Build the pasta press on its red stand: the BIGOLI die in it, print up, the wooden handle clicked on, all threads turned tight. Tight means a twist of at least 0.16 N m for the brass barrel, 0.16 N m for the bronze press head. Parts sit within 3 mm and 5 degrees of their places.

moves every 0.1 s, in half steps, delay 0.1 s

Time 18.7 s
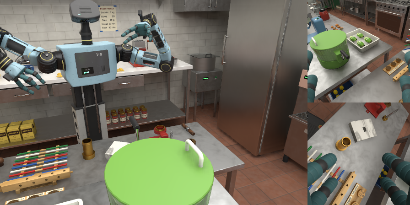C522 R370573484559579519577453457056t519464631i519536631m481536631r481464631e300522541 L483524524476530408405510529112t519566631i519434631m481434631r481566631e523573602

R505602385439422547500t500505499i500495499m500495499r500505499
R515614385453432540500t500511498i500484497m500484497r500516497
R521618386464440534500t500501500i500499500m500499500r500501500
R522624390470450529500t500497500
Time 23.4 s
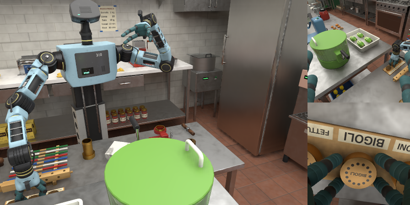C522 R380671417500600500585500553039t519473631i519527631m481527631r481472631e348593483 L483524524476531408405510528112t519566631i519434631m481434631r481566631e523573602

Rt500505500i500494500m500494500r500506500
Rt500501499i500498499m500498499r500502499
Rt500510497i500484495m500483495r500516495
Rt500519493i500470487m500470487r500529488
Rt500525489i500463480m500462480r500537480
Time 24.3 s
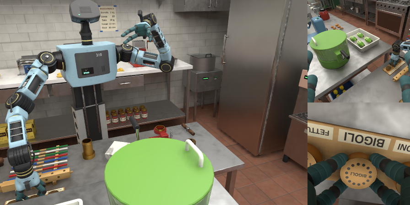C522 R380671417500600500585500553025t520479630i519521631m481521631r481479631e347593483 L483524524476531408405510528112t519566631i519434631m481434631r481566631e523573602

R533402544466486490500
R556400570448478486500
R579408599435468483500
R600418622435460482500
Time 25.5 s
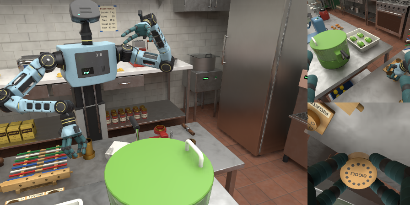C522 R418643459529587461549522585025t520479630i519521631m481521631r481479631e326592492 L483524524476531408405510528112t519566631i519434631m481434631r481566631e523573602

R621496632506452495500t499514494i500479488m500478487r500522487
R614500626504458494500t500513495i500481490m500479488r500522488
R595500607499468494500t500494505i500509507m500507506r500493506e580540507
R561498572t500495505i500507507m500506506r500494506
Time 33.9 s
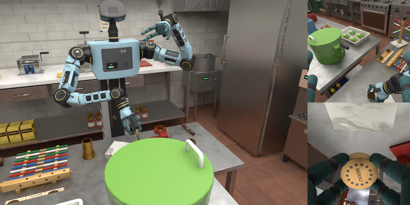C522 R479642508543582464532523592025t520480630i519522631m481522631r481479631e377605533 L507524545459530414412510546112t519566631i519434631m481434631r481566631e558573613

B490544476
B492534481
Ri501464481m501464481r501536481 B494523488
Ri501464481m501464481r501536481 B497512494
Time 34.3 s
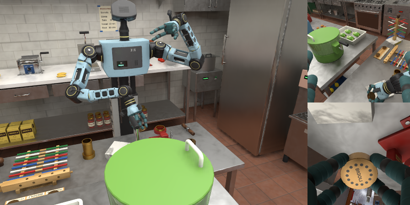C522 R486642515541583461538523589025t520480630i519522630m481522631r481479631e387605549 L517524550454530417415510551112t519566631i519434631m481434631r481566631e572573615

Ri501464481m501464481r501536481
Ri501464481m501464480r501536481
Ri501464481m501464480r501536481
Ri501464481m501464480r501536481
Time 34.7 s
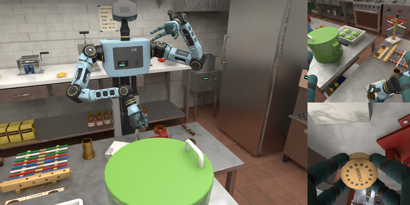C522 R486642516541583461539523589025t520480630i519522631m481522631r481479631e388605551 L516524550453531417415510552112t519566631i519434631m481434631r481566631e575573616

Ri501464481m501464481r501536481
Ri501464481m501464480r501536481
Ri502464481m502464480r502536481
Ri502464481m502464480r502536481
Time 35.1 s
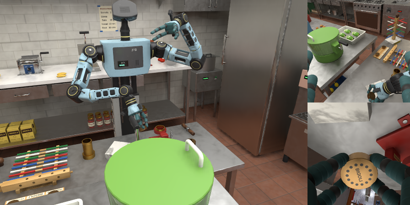C522 R486642516541582461539523589025t520480630i519522631m481522631r481479631e388605551 L517524551453530417415510552112t519566631i519434631m481434631r481566631e575573616

Ri502464481m502464480r502536481
Rt498521491i502464481m502464480r502536481
Ri502464481m502464480r502536481
Ri502464481m502464480r502536481
Ri502464481m502464481r502535481
Ri502464480m502464480r502535481
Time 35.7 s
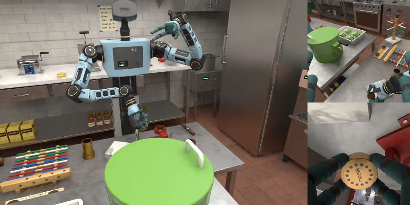C522 R486642516541583461539523589025t519480630i519522630m481522631r481479631e388605551 L517524551453530417415510552112t519566631i519434631m481434631r481566631e575573616

R510482511503498505500i502464480m502464480r502535481
R525458523509494513500i502464480m502464480r502536481
R557444545519486528500i502464480m502464480r502536481
R585442566530476541500i502464480m502464480r502535481
R605458583538470553500i502464481m502464480r502535481
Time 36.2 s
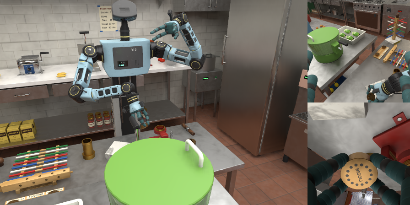C522 R489638518537586465536522591025t519480630i519522630m481522631r481479631e394604549 L516524550453531417415510552112t519566631i519434631m481434631r481566631e575573616

R613478590545466558500i502464481m502464480r502535481e698428484
R601498583543472554500i502464481m502464480r502536481e682422501
R580510569537478546500i502464480m502464480r502536481
R551510548524486530500i502464480m502464480r502535481
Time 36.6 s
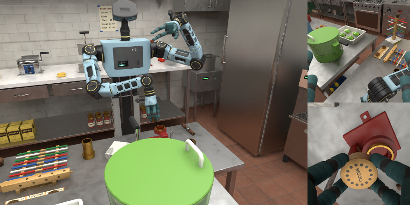C522 R505635531514598489516509598025t519480630i519522630m481522631r481479631e422595546 L517524550453531417415510552112t519566631i519434631m481434631r481566631e575573616

R525506528i502464480m502464480r502535481
R508502512505498506500i502464480m502464480r502535481
Ri502464480m502464480r502535481
Ri502464480m502464480r502535481
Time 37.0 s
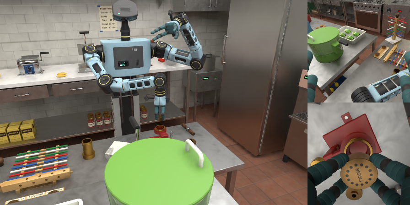C522 R511637537500600500509500600025t519480630i519521630m481522631r481479631e435590549 L517524551453530417415510552112t519566631i519434631m481434631r481566631e575573616

Ri502464480m502464480r502535481
Ri502464480m502464480r502535481
R496508502i502464480m502464480r502535481
R496526500i502464480m502464480r502535481
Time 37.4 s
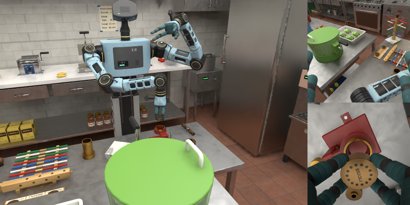C522 R512637537500600500510500600025t519480630i519521630m481522631r481479631e436589549 L517524551453530417415510552112t519566631i519434631m481434631r481566631e575573616

R494540501i502464480m502464480r502535481
R496548500i502464480m502464480r502535481
R496550500i502464480m502464480r502535481
R496550500i502464480m502464480r502535481
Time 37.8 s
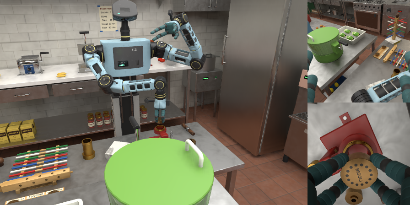C522 R511642537500600500510500600025t519480630i519521630m481522631r481479631e436591550 L517524551453530417415510552112t519566631i519434631m481434631r481566631e575573616

R496544500i502464480m502464480r502535481
R496538500i502464480m502464480r502535481
R496526502i502464480m502464480r502535481
Ri502464480m502464480r502535481
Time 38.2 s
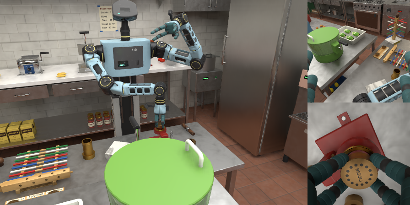C522 R511649537500600500510500600025t519480630i519521630m481522631r481479631e436593551 L517524551453530417415510552112t519566631i519434631m481434631r481566631e575573616

Ri502464480m502464480r502535481
Ri502464480m502464480r502535481
Ri502464480m502464480r502535481
Ri502464480m502464480r503535481
Rt499519493i502467484m502467483r502532484
Rt499509497i501484494m501484494r501516494
Rt500499500i500501500m500501500r500499500
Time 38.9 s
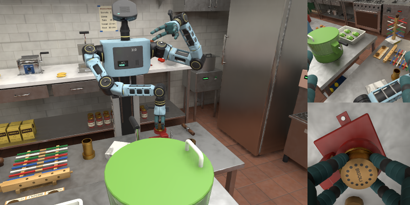C522 R511651537500600500510500600025t519480630i519522630m481522631r481479631e436593551 L517524551453530417415510552112t519566631i519434631m481434631r481566631e575573616

Rt500498500i500503500m500503500r500497500
Rt500496500i500504500m500504500r500496500
Rt499487500i500511500m500511500r500488500
Rt499484501i500513500m500512500r500487500
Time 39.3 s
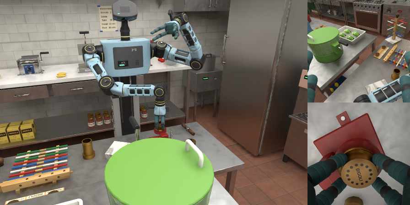C522 R511651537500600500510500600032t519478630i519526631m481526631r481475631e436593551 L517524551453530417415510552112t519566631i519434631m481434631r481566631e575573616

Rt499488501i500509500m500509500r500490500
Rt500496500i500503500m500504500r500496500
Rt500501500
Rm500499500
hold
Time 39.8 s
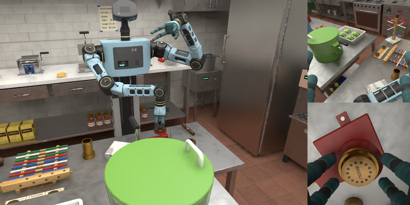C522 R511651537500600500510500600054t519465631i519535631m481535631r481465631e436593551 L517524551453530417415510552112t519566631i519434631m481434631r481566631e575573616

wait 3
R496476500
R496448500499498498500
R467428488491492487500
R429424475477484469500
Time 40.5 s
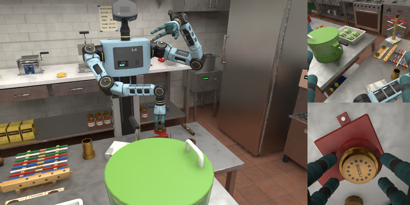C522 R511649537500600500509500600053t519465631i519535631m481535631r481465631e435593551 L517524551453530417415510552112t519566631i519434631m481434631r481566631e575573616

R384436462465474457500
R356450455455468456500e278530465
R339464452451464466500
R336474451449462479500
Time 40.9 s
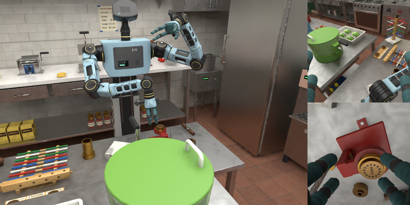C522 R499639531519597486500514599053t519465631i519535631m481535631r481465631e412596543 L517524550453530417415510552112t519566631i519434631m481434631r481566631e575573616

R338482450452462493500
R340488449455464505500
R340492447462466517500
R340496447467466528500
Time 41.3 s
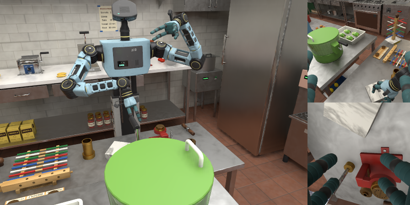C522 R475635523532589467484539590053t519465631i519535631m481535631r481465631e381594544 L517524551453530417415510552112t519566631i519434631m481434631r481566631e575573616

R340498445476466537500
R341502444486466543500
R342506441502464548500
R344510440516462550500
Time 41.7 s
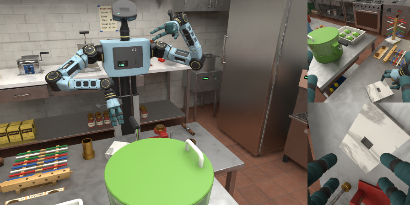C522 R450635514525588459461548579053t519465631i519535631m481535631r481465631e361583549 L516524550453530417415510552112t519566631i519434631m481434631r481566631e575573616

R347518441535460547500
R353524440550460542500
R374528450555464533500
R401528460553468520500
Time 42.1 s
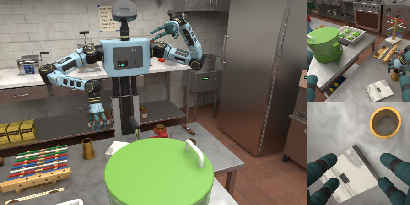C522 R426638504508596475436524573053t519465631i519535631m481535631r481465631e353575552 L516524551453530417415510552112t519566631i519434631m481434631r481566631e575573616

R438522475539478511500
R468514489
hold
hold
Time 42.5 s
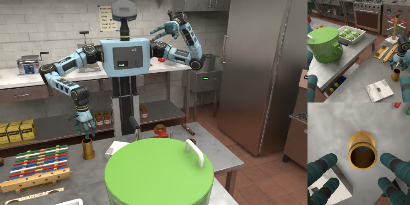C522 R413642499501600499425501566053t519465631i519535631m481535631r481465631e355575550 L516524550453531417415510552112t519566631i519434631m481434631r481566631e575573616

hold
hold
R497520504
R495542507
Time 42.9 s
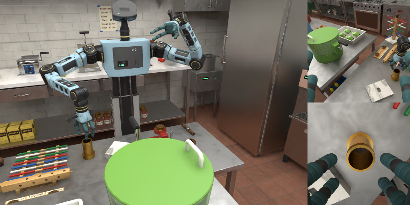C522 R413642499500600500424500566053t519465631i519535631m481535631r481465631e356575549 L516524551453531417415511552112t519566631i519434631m481434631r481566631e575573616

R496560509
R496566506e510516497
R498564505
R499558503
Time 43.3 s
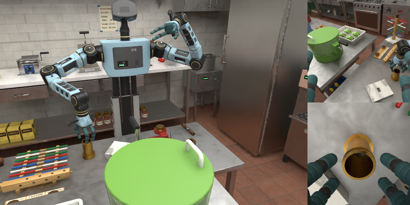C522 R412650500500600500424500566053t519465631i519535631m481535631r481465631e356577550 L516524550453531417415510552112t519566631i519434631m481434631r481566631e575573616

R499540503
hold
R499510503
hold
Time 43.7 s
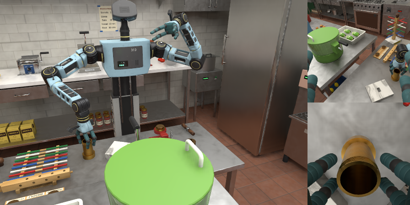C522 R412657500500600500424500566053t519465631i519535631m481535631r481465631e358579549 L516524550453531417415510552112t519566631i519434631m481434631r481566631e575573616

hold
hold
Rt500505500i500495500m500495500r500505500
hold
Rt500505500i500495500m500495500
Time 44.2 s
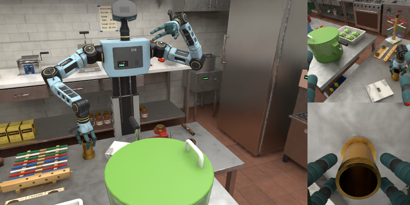C522 R412658500500600500424500566052t519466631i519534631m481534631r481465631e358579549 L516524550453531417415510552112t519566631i519434631m481434631r481566631e575573616

Rt500505500i500495500m500495500r500505500
Rt500505500i500495500m500495500
Rt500505500i500495500m500495500r500504500
Rt500505500i500495500m500495500r500504500
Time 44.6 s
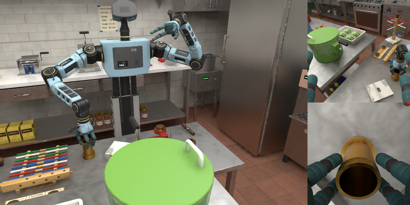C522 R412658500500600500424500566039t519473631i519528631m481528631r481471631e358579549 L516524550453531417415510552112t519566631i519434631m481434631r481566631e575573616

Rt500499500i500495500m500499500r500504500
Ri500500501r500501500
R499498503t500510497i500486496m500485496r500513497
Rt500520493i500472489m500471489r500528490
Rt500521493i500471487m500470488r500530488
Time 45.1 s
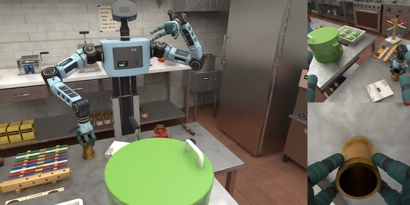C522 R412658500500600500424500566033t519475631i519524631m481525631r481474631e358579549 L516524550453531417415510552112t519566631i519434631m481434631r481566631e575573616

R501492502t500518494i500474489m500474489r500527489
R501464502r500526490
R506428504497496499500
R526388511486482498500t499519494i500471487m500470487r500530488
R553362525472466498500t499521492i500467484m500467484r500533485
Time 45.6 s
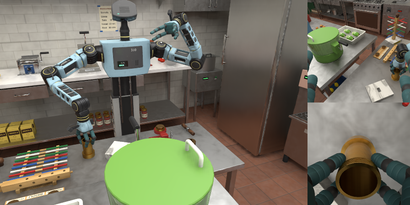C522 R412654500500600500424500565030t519477630i519523631m481524631r481475631e357578549 L516524550453531417415510552112t519566631i519434631m481434631r481566631e575573616

R582356537458444497500t499524491i500464482m500464482r500536483
R607364547446426496500
R627382555440406497500
R640400559439394500500
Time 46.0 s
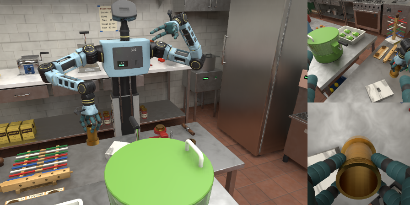C522 R422634504504598482411511545030t519477630i519523631m481524631r481476631e353572551 L516524550453531417415511552112t519566631i519434631m481434631r481566631e575573616

R649420563446384505500
R656436564454380510500e563514452
R661452566462378517500e588516439
R666466566470376524500e613512431
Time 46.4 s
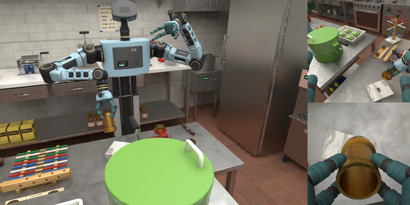C522 R445621512520590461402514484030t519477630i519523631m481524631r481476631e358573547 L516524550453531417415510552112t519566631i519434631m481434631r481566631e575573616

R668480565480376531500e637510430
R670490564489378539500e661498432
R670502564500380545500
R671510563508384550500
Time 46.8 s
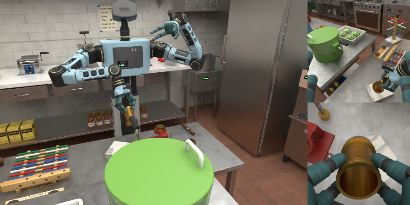C522 R470617522531589466432495427030t519477630i519523631m481524631r481476631e377575536 L517524550453531417415510552112t519566631i519434631m481434631r481566631e575573616

R670522561519390555500
R665528560525400557500
R643532555526418552500
R616528547523440540500
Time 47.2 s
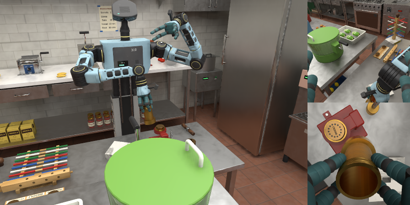C522 R496621531517598487487489401030t519477630i519523631m481524631r481476631e411572532 L517524550453531417415510552112t519566631i519434631m481434631r481566631e575573616

R573518533515464526500
hold
R509502509
R499498503502498499500
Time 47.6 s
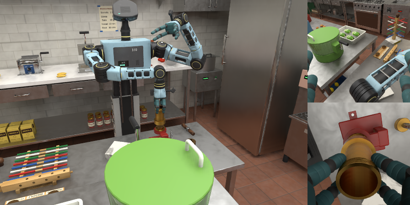C522 R511625537500600499515499401030t519477630i519523631m481524631r481476631e434570539 L517524551453530417415510552112t519566631i519434631m481434631r481566631e575573616

hold
hold
hold
R497518504
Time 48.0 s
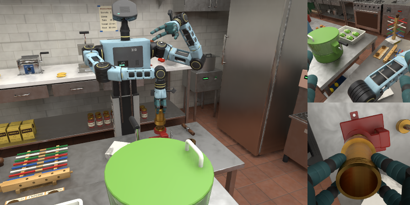C522 R511626537500600500516500401030t519477630i519523631m481524631r481476631e434570539 L517524550453531417415510552112t519566631i519434631m481434631r481566631e575573616

R496540502
R495550503
R496544502500508500500
R496526502500548500500
